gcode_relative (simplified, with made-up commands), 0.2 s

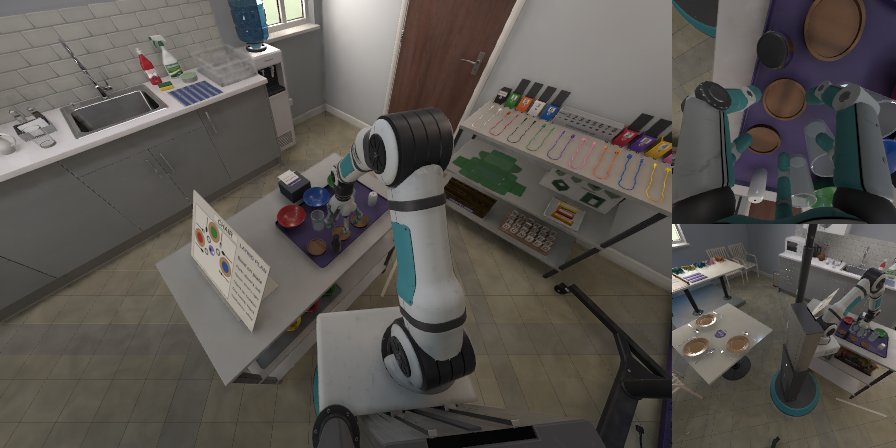R 569 106 199, 0 0 -100, 99 13 0, 90, tips 0 -55 146, 49 -16 146, 30 42 146, -31 42 146, -49 -16 146. Base. Head -5 54. Camera 15 181 947, 58 -5 -81, -9 -100 0

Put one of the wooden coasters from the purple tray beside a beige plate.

G91 G1 X-1.0 Y-0.6 Z-40.2 A0.0 B0.0 C0.0 S93.9
